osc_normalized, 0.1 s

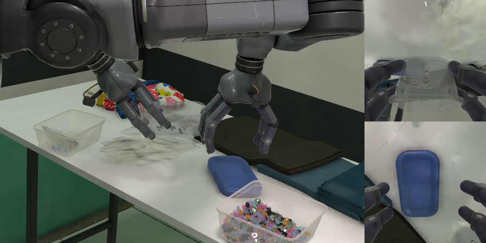R 506 -581 106, 8 2 -100, -15 99 1, 106, tips 22 -63 176, 22 62 176, -22 63 176, -22 -62 176. L 584 -399 114, 10 -67 -73, 99 14 0, 60, tips 22 41 175, 22 -38 175, -22 -44 175, -22 47 175. Camera -743 -306 626, 93 -11 -36, -8 -99 10

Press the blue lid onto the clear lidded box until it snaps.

[-0.017, -0.030, -0.045, -0.007, 0.016, -0.001, -0.40, 0.000, 0.000, 0.000, 0.000, 0.000, 0.000, 0.000, 0.000, 0.000, 0.000, 0.000, 0.000, 0.000, 0.000, 0.000, 0.000, 0.000, 0.000, 0.40, 0.000, 0.000, 0.000, 0.000, 0.000, 0.000, 0.000, 0.000, 0.000, 0.000, 0.000, 0.000]
